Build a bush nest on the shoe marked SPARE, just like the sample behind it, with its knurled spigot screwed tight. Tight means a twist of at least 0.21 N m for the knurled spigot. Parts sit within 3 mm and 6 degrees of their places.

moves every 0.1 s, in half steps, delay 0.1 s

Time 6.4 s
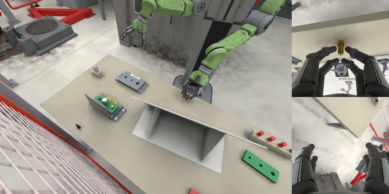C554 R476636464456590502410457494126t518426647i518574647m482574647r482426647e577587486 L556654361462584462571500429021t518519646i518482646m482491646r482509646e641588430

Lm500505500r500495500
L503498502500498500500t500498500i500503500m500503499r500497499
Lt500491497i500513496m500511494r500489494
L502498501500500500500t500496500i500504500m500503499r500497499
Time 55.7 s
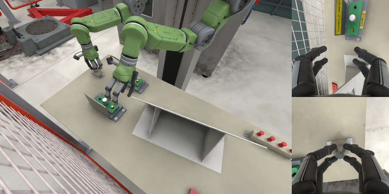C554 R419651412500600500426500567015t518484646i518516646m482516646r482484646e482577456 L471618334471590468549543576070t518543646i518457646m482457646r482543646e555582388

Rt500503501i500497501m500497501r500503501
R502498501t500505500i500496500m500496500r500505500
Rt500506500i500495500m500495500r500505500
Rt500501500i500495500m500495500r500505500
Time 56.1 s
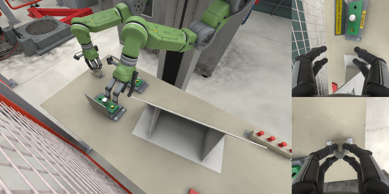C554 R419651412500600500426500567007t518489647i518512647m482512646r482489647e482577456 L471618334471590468549543576070t518543646i518457646m482457646r482543646e555582388

Ri500495500m500495500r500505500
Ri500500499m500495500r500501500
Rt500508497i500492496m500493496r500508496
Rt500514494i500485493m500486493r500516492
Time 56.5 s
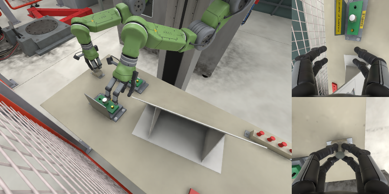C554 R419651412500600500426500567005t519489647i518510646m482508647r482491647e482577456 L471618334471590468549543576070t518543646i518457646m482457646r482543646e555582388

Rt500514494i500484493m500487493r500516492
Rt500511495i500485493m500487493
Ri500486493m500486493r500514493e500514500 Le500498500
hold
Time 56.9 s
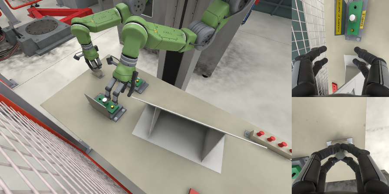C554 R419651412500600500426500567000t519494645i518507645m482506645r482494645e482578456 L471618334471590468549543576070t518543646i518457646m482457646r482543646e555581388

hold
hold
hold
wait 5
R502486501
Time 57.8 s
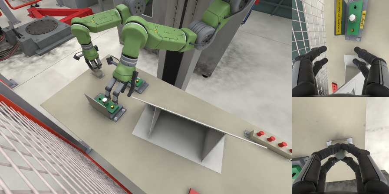C554 R419651412500600500426500567000t519494645i518507645m482506645r482494645e482579456 L471618334471590468549543576070t518543646i518457646m482457646r482543646e555581388

R502472501
R502462501
R502458497
R502464480t499510495i500484492m500485492r500517492e491502491 Le500498500
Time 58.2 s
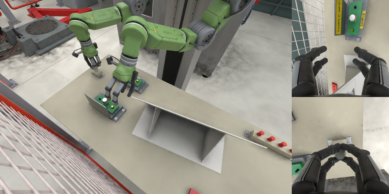C554 R419643412499600499426500567000t519494645i518507645m482506645r482494645e483576457 L471618334471590468549543576070t518543646i518457646m482457646r482543646e555581388

R502470464501496498500t499512494i500481491m500483491r500519490
R505478450501490498500t499513494i500480490m500481490r500520489
R511480444500484500500
R523484451500482500500i500480489r500520489
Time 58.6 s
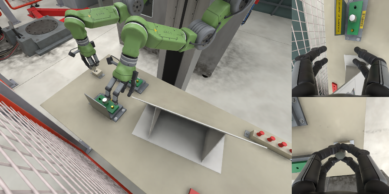C554 R420640403500600500422500563000t519495645i518507645m482506645r482494645e479577452 L470618334471590468549543576070t518543646i518457646m482457646r482543646e555581388

R537484463500480500500i500479489m500481490r500521489
R553486475500474500500
R570490482498466499500
R585490488498458499500
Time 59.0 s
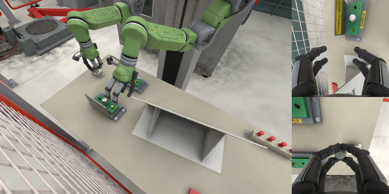C554 R430637396499600500412499547000t519495645i518507645m482506645r482494646e482575453 L471618334471590468549543576070t518543646i518457646m482457646r482543646e555581388

R595492494500454500500
R600492497501452498500
R603494500499450497500
R606498499499452497500
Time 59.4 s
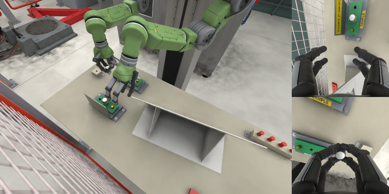C554 R450636395499600500401499514000t519495645i518507645m482506645r482494646e489574461 L471618334471590468549543576070t518543646i518457646m482457646r482543646e555581388

R606504499501456498500
R598512500501468498500
R587518500499478497500
R569518500
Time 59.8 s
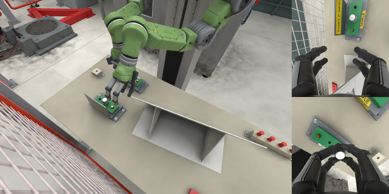C554 R470638394499600500401499489000t519495645i518507645m482506645r482494646e491574468 L471618334471590468549543576070t518543646i518457646m482457646r482543646e555581388

R551516499
R528508499
R511502501500500500500
Re499512497
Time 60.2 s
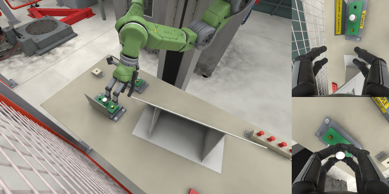C554 R477641394500600500401500488000t519495645i518507645m482506645r482494646e490575470 L471618334471590468549543576070t518543646i518457646m482457646r482543646e555581388

hold
R500498500
hold
R500502500
R500506500
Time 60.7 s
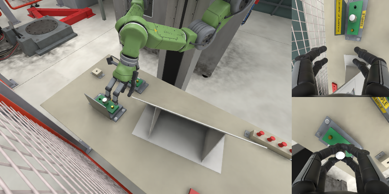C554 R477641394500600500401500488000t519495645i518507645m482506645r482494646e490576470 L471618334471590468549543576070t518543646i518457646m482457646r482543646e555581388

R500510500
R500508500
R500508500
R501508503
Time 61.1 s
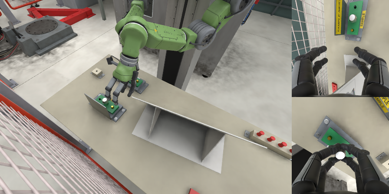C554 R476643394500600500401500488000t519495645i518507645m482506645r482494646e490577469 L471618334471590468549543576070t518543646i518457646m482457646r482543646e555581388

R501510503
R502510501
R502508501
R502508501
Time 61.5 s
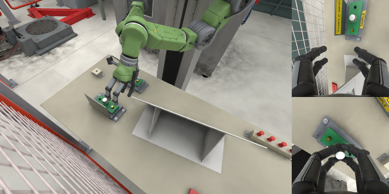C554 R476645394500600500401500488000t519495645i518507645m482506645r482494646e490578469 L471618334471590468549543576070t518543646i518457646m482457646r482543646e555581388

R502510501
R502510501
R502508501
R502508501
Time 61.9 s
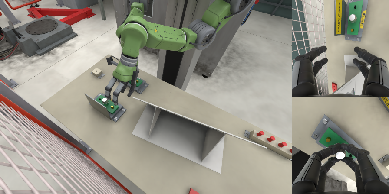C554 R476647394500600500401500488000t519495645i518507645m482506645r482494646e490579469 L471618334471590468549543576070t518543646i518457646m482457646r482543646e555581388

R502498501
hold
hold
hold
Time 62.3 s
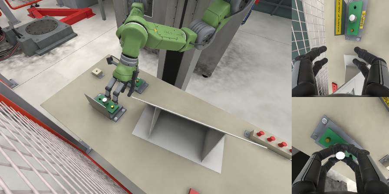C554 R476648394500600500401500488000t519495645i518507645m482506645r482494646e490579469 L471618334471590468549543576070t518543646i518457646m482457646r482543646e555581388

hold
hold
R502498501500506500500
R502498501500544500500
R502498501500584500500
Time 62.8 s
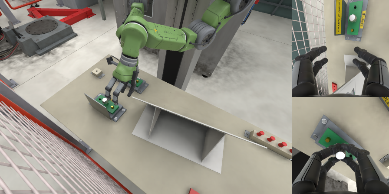C554 R476648394500600500400500509000t519495645i518507645m482506645r482494646e490579469 L471618334471590468549543576070t518543646i518457646m482457646r482543646e555581388

R502498501500604500500
R502498501500608500500
R502498501500610500500
R502498501500610500500
